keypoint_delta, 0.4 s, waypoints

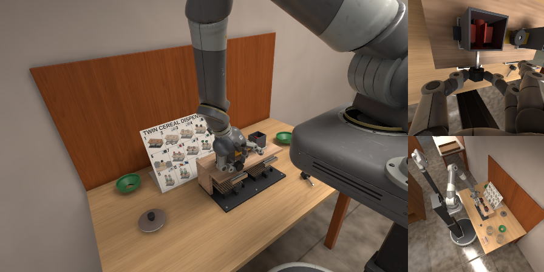R 87 486 651, 29 93 24, 79 -37 49, 29, tips 0 -27 175, 30 98 176, 0 25 177, -30 95 176. Base. Camera 678, -4 48 88, 100 8 0

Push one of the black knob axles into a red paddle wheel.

R494500508512494508489505493t500517494i500501499m500472489r500500500 B500500500
